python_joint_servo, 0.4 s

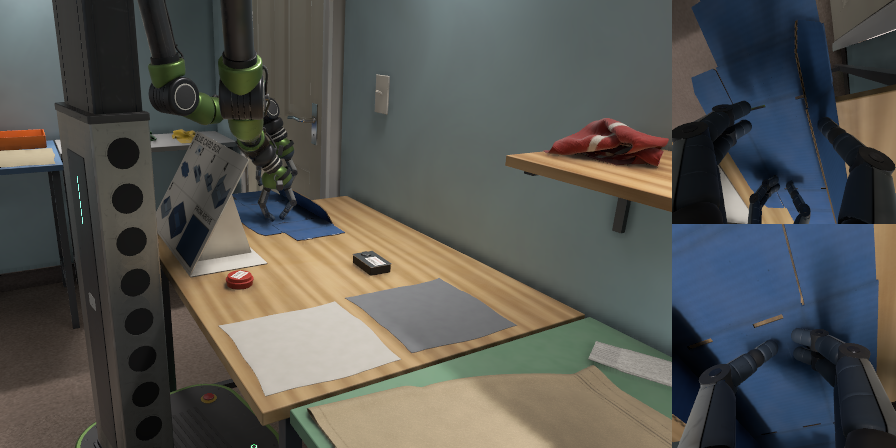R joints -56 18 50 -43 -66 -85, 403 135 17, 0 1 -100, -93 37 0, 15, tips 0 -15 143, 12 16 144, -12 17 145. L joints 13 4 80 23 -64 129, 498 301 71, -15 10 -98, 84 -52 -18, 73, tips 0 46 146, 12 -44 147, -12 -44 147. Torso joints 782. Base. Camera -481 -1243 537, 60 74 -32, 78 -62 3
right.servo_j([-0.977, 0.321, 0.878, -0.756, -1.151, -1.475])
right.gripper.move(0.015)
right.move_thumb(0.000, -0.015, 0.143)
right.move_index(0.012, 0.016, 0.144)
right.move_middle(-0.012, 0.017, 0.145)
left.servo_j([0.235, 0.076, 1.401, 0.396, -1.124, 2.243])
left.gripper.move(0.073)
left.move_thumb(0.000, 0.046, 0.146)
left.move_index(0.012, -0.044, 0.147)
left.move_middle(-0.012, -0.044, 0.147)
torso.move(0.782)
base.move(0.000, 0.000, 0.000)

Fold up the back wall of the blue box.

right.servo_j([-0.976, 0.330, 0.840, -0.766, -1.136, -1.455])
right.gripper.move(0.026)
right.move_thumb(0.000, -0.021, 0.146)
right.move_index(0.012, 0.020, 0.146)
right.move_middle(-0.012, 0.020, 0.146)
left.servo_j([0.256, 0.035, 1.403, 0.413, -1.093, 2.203])
left.gripper.move(0.058)
left.move_thumb(0.000, 0.042, 0.146)
